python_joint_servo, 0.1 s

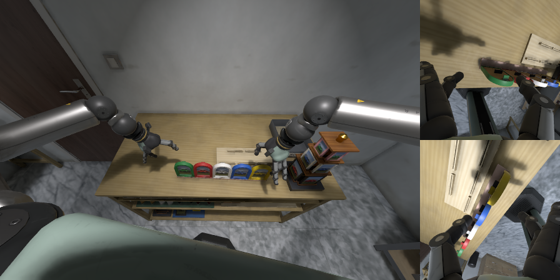R joints 101 43 -108 115 -66 2 -61, 495 -151 208, 8 18 -98, -74 -65 -18, 86, tips 0 -43 145, 23 103 129, 0 60 147, -23 99 132. L joints 60 76 -66 121 -68 -4 -119, 465 303 190, 22 -29 -93, 31 -88 35, 99, tips 0 59 145, 23 -100 131, 0 -57 147, -23 -102 129. Torso joints 818. Base. Head 11 50. Camera 130 17 740, 63 12 -77, 19 -98 0
right.servo_j([1.761, 0.757, -1.889, 2.003, -1.148, 0.028, -1.059])
right.gripper.move(0.086)
right.move_thumb(0.000, -0.043, 0.145)
right.move_index(0.023, 0.103, 0.129)
right.move_middle(0.000, 0.060, 0.147)
right.move_ring(-0.023, 0.099, 0.132)
left.servo_j([1.047, 1.333, -1.147, 2.110, -1.186, -0.072, -2.080])
left.gripper.move(0.099)
left.move_thumb(0.000, 0.059, 0.145)
left.move_index(0.023, -0.100, 0.131)
left.move_middle(0.000, -0.057, 0.147)
left.move_ring(-0.023, -0.102, 0.129)
torso.move(0.818)
base.move(0.000, 0.000, 0.000)
head.move(0.196, 0.872)

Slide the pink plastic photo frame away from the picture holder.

right.servo_j([1.752, 0.670, -1.845, 2.026, -1.225, 0.046, -0.705])
right.gripper.move(0.084)
right.move_thumb(0.000, -0.041, 0.145)
right.move_ring(-0.023, 0.103, 0.128)
left.servo_j([1.046, 1.331, -1.146, 2.100, -1.186, -0.062, -2.088])
left.gripper.move(0.100)
left.move_index(0.023, -0.104, 0.128)
